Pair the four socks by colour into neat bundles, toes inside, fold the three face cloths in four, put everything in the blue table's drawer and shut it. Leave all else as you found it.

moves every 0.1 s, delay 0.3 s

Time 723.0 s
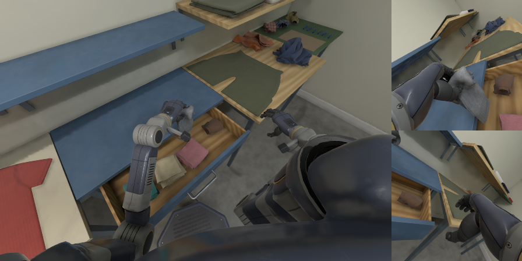C556 R582637348486589544473453584072t515503624i521590625m504591625r488591621l472593608e546634259 L486624353516587547472550418005t522454621i521432626m503437625r487440622l472439609e456632243 E482556

L532511495501508500500e506499501
L530513495501508500500
L529516495500508499500
L528520494500508499500
L527525494500508500500
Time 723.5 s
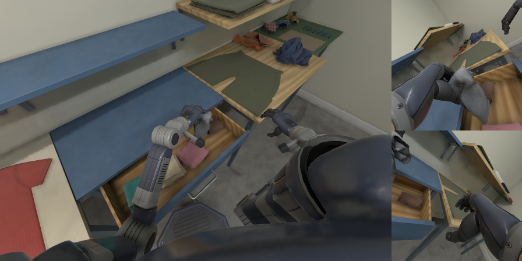C556 R582637348486589544473453584072t515503624i521590625m504591625r488591621l472593608e546634259 L507631351525587543457550425005t523454621i521432626m503438625r487440622l472439609e458632244 E482556

L526527494500507500500
L523526494500506500500
L518523495500505500500
L513516496
L507509497501502499500
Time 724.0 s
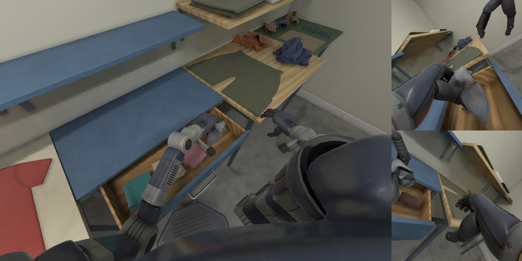C556 R582637348486589544473453584072t515503624i521590625m504591625r488591621l472593608e546634259 L523644349531587539447550431004t523454621i521432626m503438625r487440622l472439609e459631244 E482556

L503504497
L500501498
hold
hold
hold
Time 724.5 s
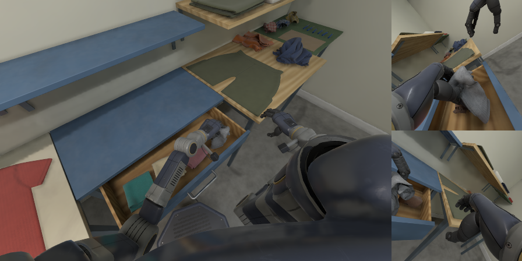C556 R582637348486589544473453584072t515503624i521590625m504591625r488591621l472593608e546634259 L528650347533586538444550434004t523454621i521432626m503438625r487440622l472439609e459631244 E482556

hold
hold
hold
hold
hold
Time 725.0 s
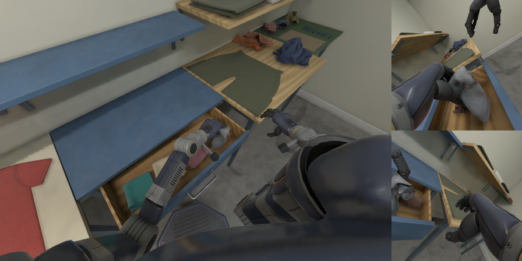C556 R582637348486589544473453584072t515503624i521590625m504591625r488591621l472593608e546634259 L528650347533586538444550434004t523454621i521432626m503438625r487440622l472439609e459631244 E482556

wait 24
L501499501
L503499503
L506499505500501501500
L509499508
L511501510
L512501511
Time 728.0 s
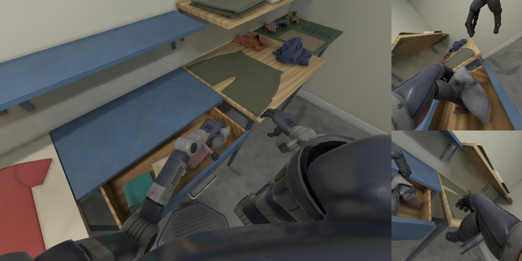C556 R582637348486589544473453584072t515503624i521590625m504591625r488591621l472593608e546634259 L529650348533586538444550434004t523454621i521432626m503438625r487440622l472439609e460631245 E482556

L511502510
L510502510
L510503509
L510504509
L510508509
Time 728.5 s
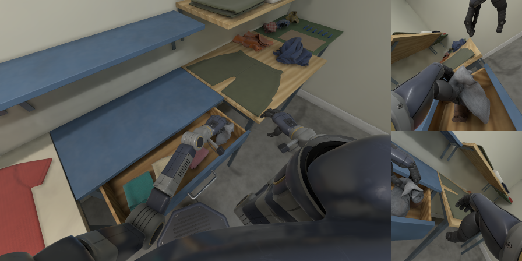C556 R582637348486589544473453584072t515503624i521590625m504591625r488591621l472593608e546634259 L535651354532587537443549434004t523454621i521432626m503438625r487440622l472439609e464628252 E482556

L508511508
L504513503500500500500
L499513498
L495512494499500500500
L493513491499500501500
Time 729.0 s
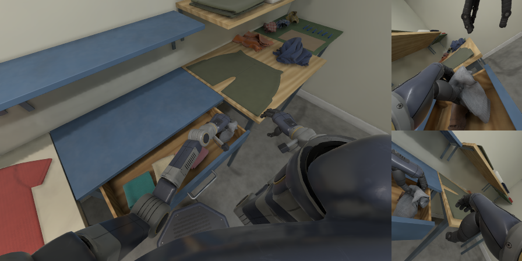C556 R582637347486589544473453584072t515503624i521590625m504591625r488591621l472593608e546634259 L540656360532587537443549434004t524454621i521432626m503438625r487440622l472439609e468624258 E482556

L492513489499500501500
L491513489499500501500
L492512490499500502500
L493513491498501502500
L494514491497501502500r500501500
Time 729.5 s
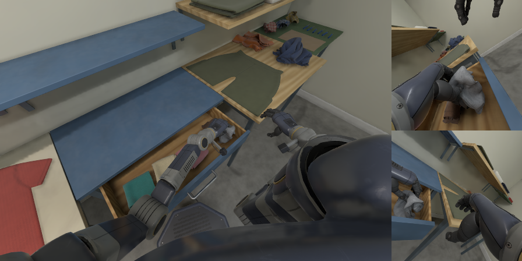C556 R582637347486589544473453584072t515503624i521590625m504591625r488591621l472593608e546634259 L538664357531588536443548433004t524454621i521432626m503438625r487440622l472439609e465626256 E482556

L493514492497500502500
L494512493498500502500
L495509494498500502500
L497506495
L498504496499500501500m501510496
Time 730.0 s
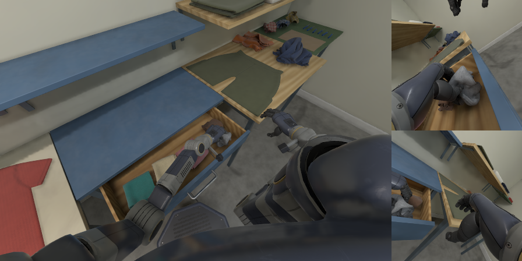C556 R582637347486589544473453584072t515503624i521590625m504591625r488591621l472593608e546634259 L534671352528590532441543432004t523454621i521432626m503438625r487441622l472439609e463628253 E482556

hold
hold
Lt497473484
hold
hold
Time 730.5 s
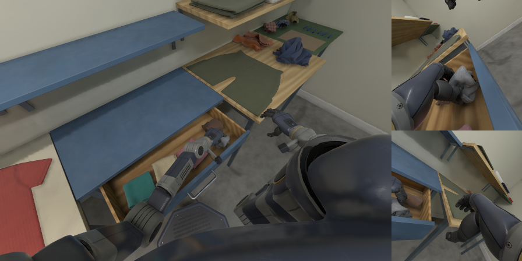C556 R582637348486589544473453584072t515503624i521590625m504591625r488591621l472593608e546634259 L533675350526592530440540431004t524454621i521432626m504438625r487441622l472439609e463628252 E482556

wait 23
L499500499500499500500
L499500499499497500500
L499501499498494501500
L499501500498492502500
L499502500497491502500
L499504500496491503500e519496495
L499505501496492503500i499523492e519494496
L499504501497493502500
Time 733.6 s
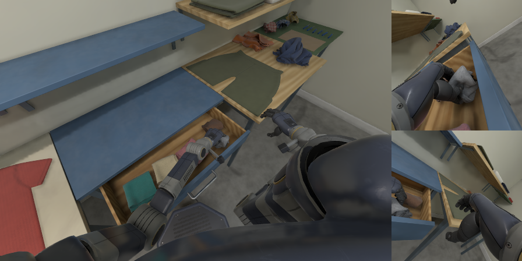C556 R582637348486589544473453584072t515503624i521590625m504591625r488591621l472593608e546634259 L532676350522593530445537425004t524454621i521432626m504438625r487441622l472439609e466628250 E482556

L499504500497494502500
L500504500498494502500
L499505500498495502500
L500505500497495501500t498472484
L499505501497495501500
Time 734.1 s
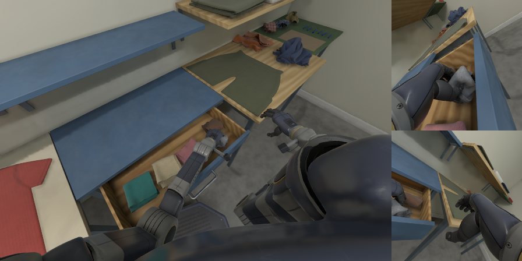C556 R582637348486589544473453584072t515503624i521590625m504591625r488591621l472593608e546634259 L532679351514595526455530416005t523454621i520432626m504438625r487441622l472439609e474626249 E482556

L500504501498496501500
L500504500498497501500
L500504499498497501500
L500503499l500501500
hold
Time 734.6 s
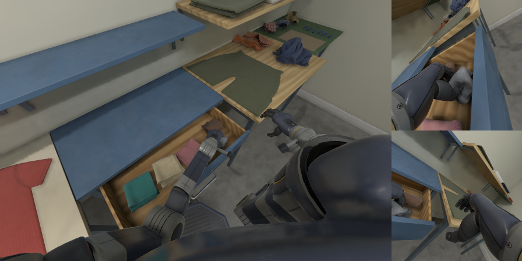C556 R582637348486589544473453584072t515503624i521590625m504591625r488591621l472593608e546634259 L532682352510597523463525411005t522455622i520432626m504438625r487441622l472439609e479623250 E482556

hold
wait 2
Lt497480489i500517495m500505497r500496500l500496501
L498500499t494506500i500500499m500491500r500489501l498484503
Lt493533503i500484500m500482500r500476500l500473500
Lt494539502i500480500m501477500
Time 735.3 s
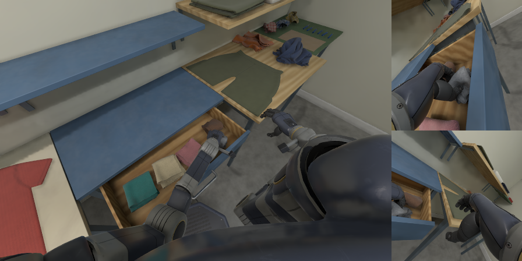C556 R582637348486589544473453584072t515503624i521590625m504591625r488591621l472593608e546634260 L532683352509597522465523409005t522455622i520432626m504438625r487441622l472440609e480622251 E482556

L499499500500499500500t496538500i501479500m501480500l501486497
Lt498520499i501486499m500490500r500490499l501494499
L500498499t499505500i500495499
Lt500497501r500498500l500501500
L499498499t501487501i500507501m500503500r500503500l500504500
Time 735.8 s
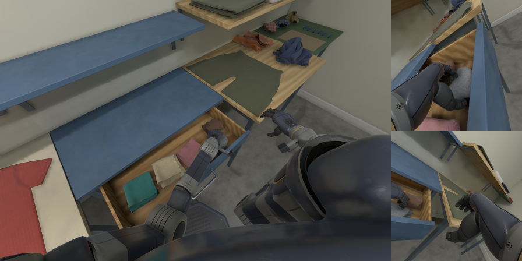C556 R582637348486589544473453584072t515503624i521590625m504591625r488591621l472593608e546634259 L532683352508597521466523409069t515496624i521410626m504412625r487417622l472411609e480622251 E482556

Lt501479499i500511501m500505499
Lt502476498i500513501m500507499
L500498499t501485498i500510499m500507499r500505500l499502499
L500498499499500500500t500494499i500508499m500509500r500510500l499506498
Li500506499m500508500r500512500l499509498
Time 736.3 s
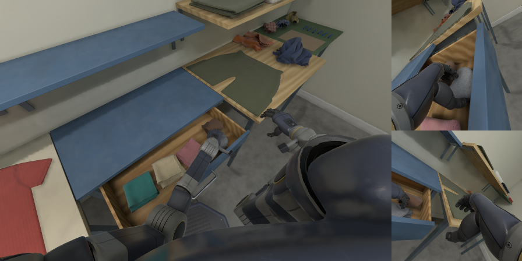C556 R582637348486589544473453584072t515503624i521590625m504591625r488591621l472593608e546634259 L531682352508597521466523409059t515488625i521413626m504414625r487415622l473416611e480622251 E482556

L499498499t499502500m500506500r500509500l500507499
Lm500504500r500506500l500505500
Lt500503501r500504500
L500499499l500502500
L499498499t500502501r500502500l500502500
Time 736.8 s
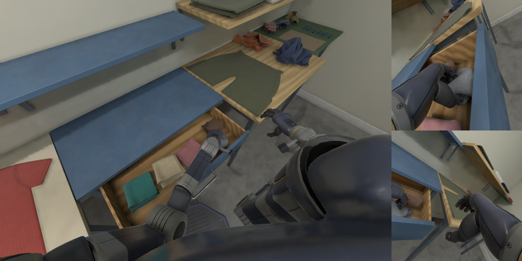C556 R582637348486589544473453584072t515503624i521590625m504591625r488591621l472593608e546634259 L531682352508598520466522409034t515475623i521425625m504426624r487428622l472426609e480622251 E482556

hold
Lr500501500
L500500499m500501501l500501500
Lr500501500
hold
Lm500501500l500501500
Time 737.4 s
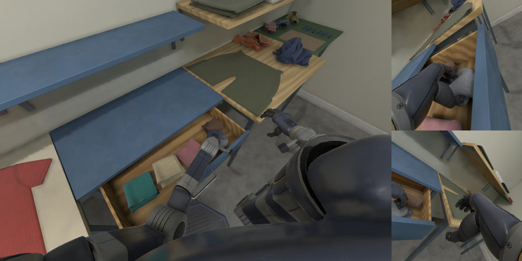C556 R582637348486589544473453584072t515503624i521590625m504591625r488591621l472593608e546634259 L531681352508598520466522409036t515478624i521426625m504428625r487431622l472429609e480622251 E482556

L499497499r500501500
L499494499501500500500
L499490499
L499484499502500500500
L499479499503500500500
L498476499503500499500
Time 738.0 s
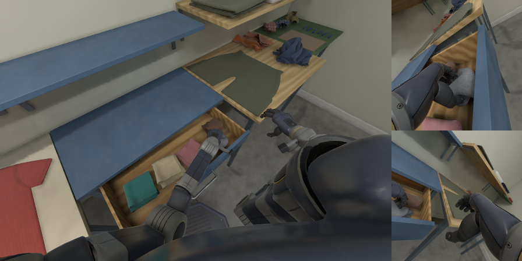C556 R582637348486589544473453584072t515503624i521590625m504591625r488591621l472593608e546634259 L531681352508598521466522409036t515478624i521426625m504429625r487433622l472431609e480622250 E482556

L497476499503500499500
L495477499504500499500t500509500i500493501m500490500r500486500l501488500
L492478499504500498500t500517500i500486501m500483500r501484501l500481500
L489479498504500498500
L486479498504499499500r500489500l500492499
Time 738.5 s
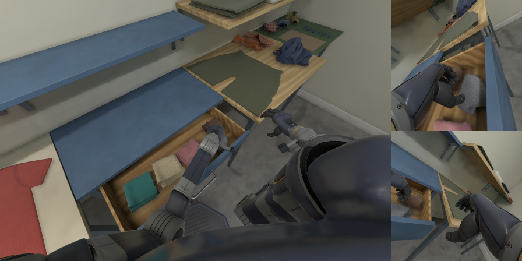C556 R582637348486589544473453584072t515503624i521590625m504591625r488591621l472593608e546634259 L531670352509596526466527410036t515478624i521426625m504429625r487433622l472431609e479624247 E482556

L483480498505498499500
L482483498505499498500m500499500l500499500
L482486498504499498500r500498499l500499500
L485489498503499499500
L490493498502499499500l500498500
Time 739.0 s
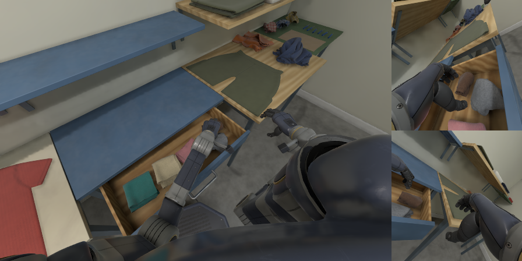C556 R582637348486589544473453584072t515503624i521590625m504591625r488591621l472593608e546634259 L525659352511594533468535412067t515494624i521413626m504412625r488415622l473412609e474628243 E482556

L495496499
L497498499
L499499499
Le504499498
hold
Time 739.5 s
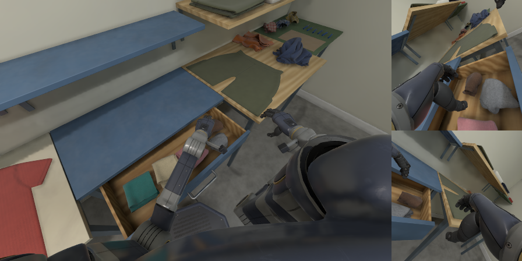C556 R582637348486589544473453584072t515503624i521590625m504591625r488591621l472593608e546634259 L518653352513591539470541414068t515495624i521412626m504412625r488411621l472409609e469630240 E482556

hold
Rt500501500i500498500m500499500r500499500l500499500 L499499499
R499501495501500500500t500510500i500489500m500491500r500491500l500491501 L495496499500499500500
R500505491502499501500t500513500i500487500m500488500r500488500l500488501 L491492498501498500500
R500510484504498502500t500512500i500487500m500488500r500488500l500486500 L483487496501497500500
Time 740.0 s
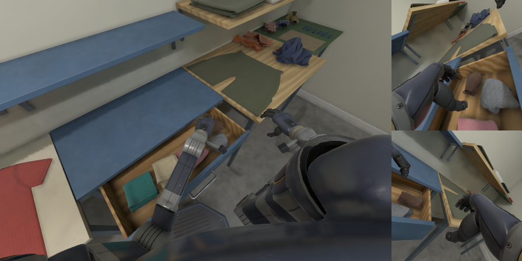C556 R582637348486589544473453584072t515503624i521590625m504591625r488591621l472593608e546634259 L518653352513591539470541414068t515495624i521412626m504412625r488411621l473411609e470630240 E482556

R499514477506497502500t500511500i500495500m500489500r500489500l500495500 L476482495501495500500
R497518472508496503500t500503500i500496500m500495500r500495500l500495500 L469478495502494499500
R495521470508495503500t500502500i500496500m500495500r500496500l500497500 L465477493502494499500
R491522470508495503500t500503500 L463478492501493500500
R488522471508494503500t500509499i500497500 L463481492501493500500
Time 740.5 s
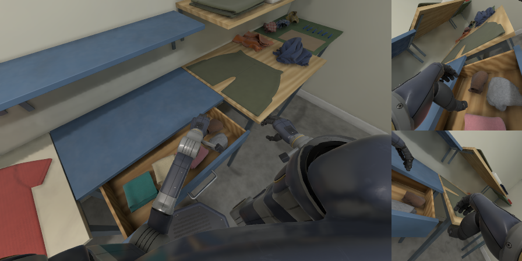C556 R582641341483585549472448581044t515517624i521575625m504577625r488577622l472577609e542634256 L511647351511591540475542413068t515495624i521412626m504412625r488411621l473411609e468631238 E482556

R485523471507494504500t500502500i500499500 L462483491502493500500
R483524471507494504500t500508498i500495499m500498499 L461484489502492500500
R480523471507493503500t500497500i500501500m499500500 L460485488501492500500
R479523471506493503500m500501500 L459487488501493500500
R477522472505493504500 L459489488501493500500
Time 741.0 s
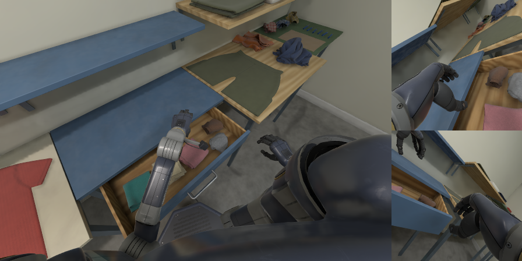C556 R578652327474576559468435569033t515524624i521571625m504572625r488573622l472575609e533633251 L493637348507590544485544412068t515495624i521412626m504412625r488411621l473411609e460633233 E482556

R476520473505493504500 L459491488501492500500
R474519473505493504500 L460493487501492500500
R473518475505494503500 L460494487500492500500
R472516475504494503500e495496488 L459495487500491500500
R472515475504493503500e497495481 L459495487500491500500
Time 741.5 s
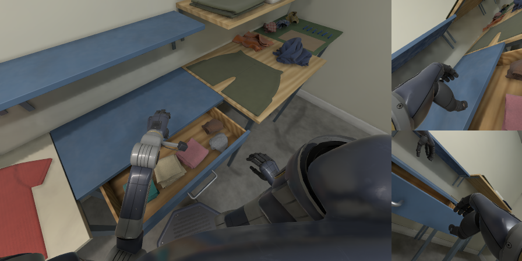C556 R564665311460565564465424555035t515522624i521572625m504572625r488573622l472575609e527631249 L468630341500588547500547412068t515495624i521412626m504412625r488411621l473411609e452634227 E482556

R472515476504494503500e499494478 L459496487500491500500
R472514477503495503500e500493476 L460497487500492501500
R473512478503496503500e501492474 L459498487500492501500
R474510480503497503500e502492475 L459498487500491500500
R475509482502498502500e499493482 L459499487500491500500
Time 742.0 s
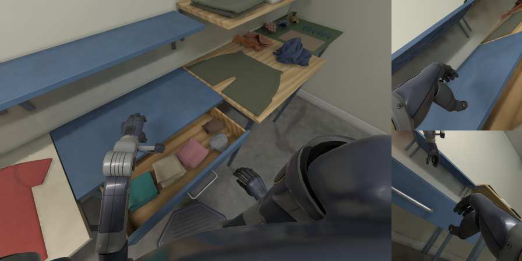C556 R548674297449557565464418544035t515522624i521572625m504572625r488573622l472575609e525629241 L445627334493588546515547413068t515495624i521412626m504412625r488411621l473411609e446634221 E482556

R476508485502498502500e494495493 L459499487500491500500
R475507488502499502500e492496498 L459500487500491500500e497499495
R475506491502499502500 L460500488500491500500e499499497
R477505493502499502500 L464500489500492500500
R481503495 L470500490500493501500
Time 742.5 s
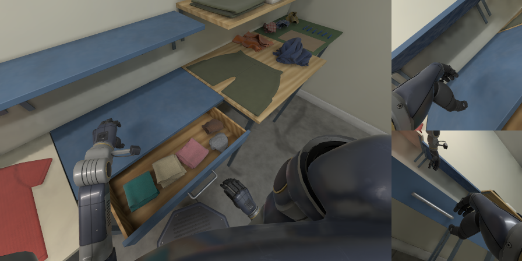C556 R534679287443551564466414538035t515522624i521572625m504572625r488573622l472575609e524625231 L422626328485588545529547417068t515495624i521412626m504412625r488411621l473411609e443633216 E482556

R487502497501500501500 L479499493500495501500
R493501499e496500503 L487499495
Re496501504 L495499498500499500500
R500500500
hold
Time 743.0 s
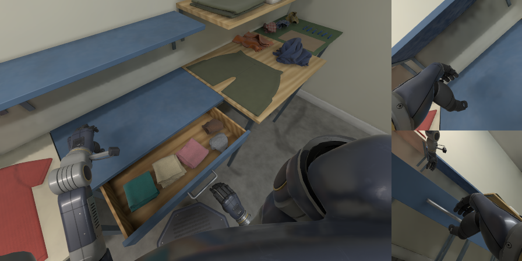C556 R522682284441547566468412535035t515522624i521572625m504572625r488573622l472575609e521623229 L403627322479588542540547421068t515495624i521412626m504412625r488411621l473411609e444633216 E482556

L501499499
hold
hold
hold
R501500500 L502500500
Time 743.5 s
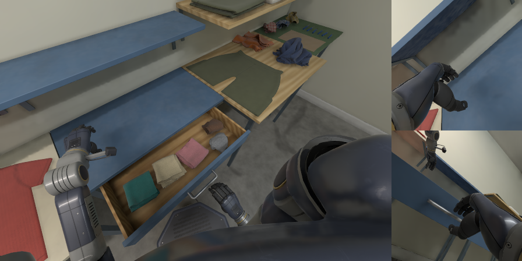C556 R521682284441547566469412535035t515522624i521572625m504572625r488573622l472575609e520623230 L402626322478588542540547422068t515495624i521412626m504412625r488411621l473411609e445634217 E482556

hold
R501500499
L500499499
hold
L500500499
Re497502499 L501504499e499504499
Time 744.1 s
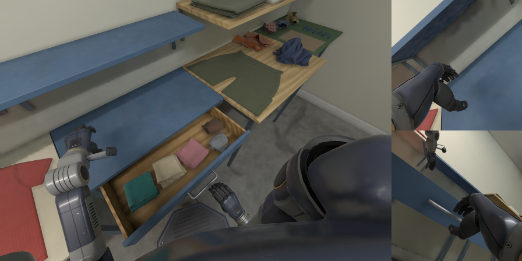C556 R521682284441547566469412535035t515522624i521572625m504572625r488573622l472575609e520623230 L402626322478588542540547422068t515495624i521412626m504412625r488411621l473411609e445634216 E482556

Re494505497 L501509500e499509500
R500499500e492507495 L500512500e500513501
Re491508495 L500514499e501516501
Re490510495 L501516499e501518501
Re490510495 L501516500e500518501
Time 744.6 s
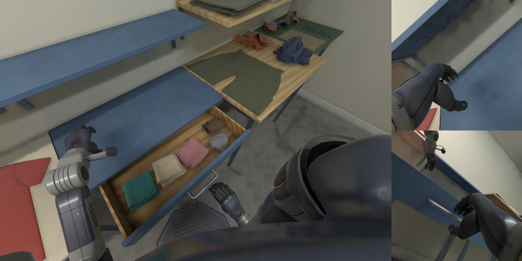C556 R521679284441547565469412535035t515522624i521572625m504572625r488573622l472575609e519621229 L402627322478588542540547421068t515495624i521412626m504412625r488411621l473411609e444633216 E482556

Re492509496 L501515500e500517501
R501500499e493508497 L501514499e500514500
Re495507498 L500510499e500511500
L500505499e500506500
hold
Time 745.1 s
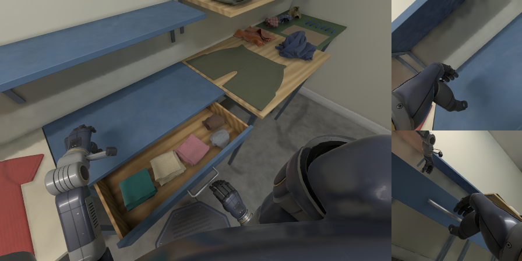C556 R521670284441547565468412535035t515522624i521572625m504572625r488573622l472575609e514617226 L402627322479588542540547421068t515495624i521412626m504412625r488411621l473411609e445633216 E482556

L501500500
hold
hold
hold
R496501506
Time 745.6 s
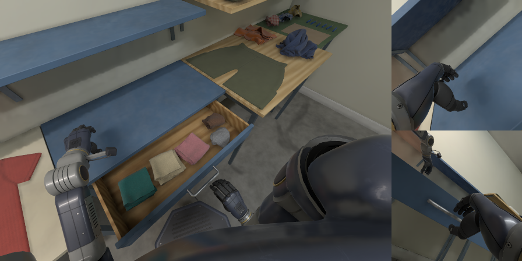C556 R522668284441547566469412535035t515522624i521572625m504572625r488573622l472575609e512616226 L402626322478588542540547422068t515495624i521412626m504412625r488411621l473411609e445634216 E482556

R491501511
R489500513501500501500
R489500513
R490501512
R491501511501500500500e501499497
R494500506
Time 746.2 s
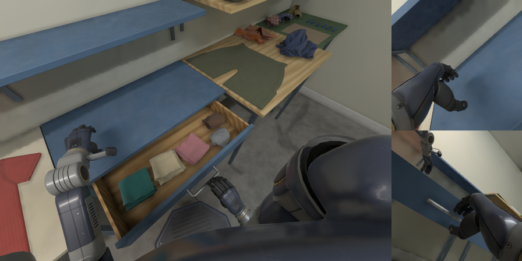C556 R519668287441547566469412535035t515522624i521572625m504572625r488573622l472575609e511616226 L402627322478588542540547422068t515495624i521412626m504412625r488411621l473411609e445634216 E482556

hold
hold
R501500500t500503500i500497500m500496500r500496500l500495500
Rt500504500i500496500m500495500r500495500
Ri500496500r500495500l500495500
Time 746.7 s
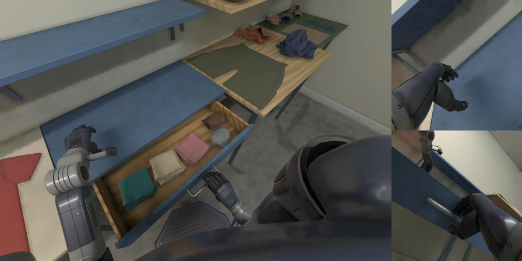C556 R514668292440545566469411533035t515522624i521572625m504572625r488573622l472575609e511616226 L402627322478588542540547422068t515495624i521412626m504412625r488411621l473411609e445634216 E482556

Rt500503500i500496500m500495500r500495500l500495500
Rt500503500i500496500m500495500r500495500l500495500
Ri500496500m500495500r500495500l500495500
Rt500503500i500496500m500495500r500495500l500495500
Rt500503500i500496500m500495500r500495500l500495500
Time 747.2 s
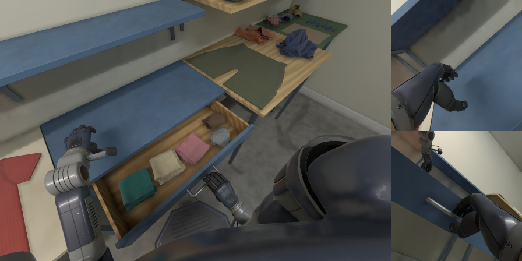C556 R514668293440545566469411533025t515526624i521567625m504566625r488566622l472568609e511616226 L402627322478588542540547422068t515495624i521412626m504412625r488411621l473411609e445634216 E482556

Rt500503500i500496500m500495500r500495500l500495500
Rt500504500i500496500m500495500r500495500l500495500
Ri500496500m500495500r500495500l500495500
Rt500504500i500495500m500495500r500495500l500495500
Rt499504500i500495500m500495500r500499500l500495500
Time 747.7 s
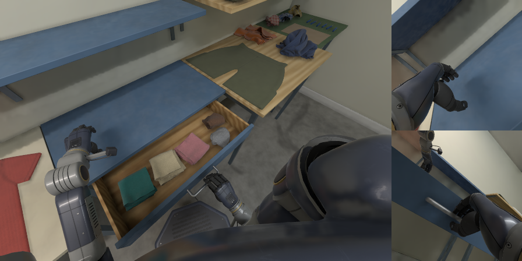C556 R514668293440545566469411533014t515530624i521561625m504558625r488558622l472560609e511616226 L402627322478588542540547422068t515495624i521412626m504412625r488411621l473411609e445634216 E482556

Rt499504500i500495500m500496500l501500500
Rt500504500i500495500l501501500
Rt500504501i500496500m500499500
Rt500504500i500499499
Rt501507498i499494498m500497499r500498499l500499500
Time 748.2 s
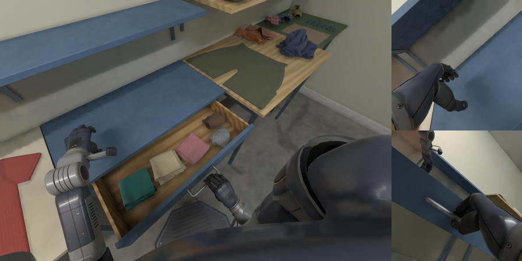C556 R514668293440545566469411533002t515536624i521554626m504552626r488556622l472556610e511616226 L402627322478588542540547422068t515495624i521412626m504412625r488411621l473411609e445634216 E482556

Rt502521491i499486494m500493496r500496498l500498499
Rt504532483i498480491m501489494r501494498l500497499
Rt505534480i498479489m501490494
Rt505534481i497479490m501491495
Rr500496498l501497499
Rm500492496l501496499
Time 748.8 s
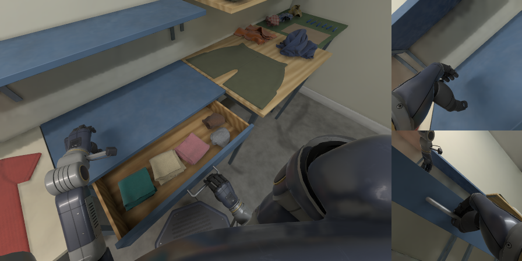C556 R514668293441546566469411533000t515540624i522552625m504549624r487554621l472556609e511616226 L402627322478588542540547421068t515495624i521412626m504412625r488411621l473411609e445634216 E482556

Rt504533482
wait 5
R501498499m499492495l500498499
R500498500
R498498502500500502500
R495498506
R492498509
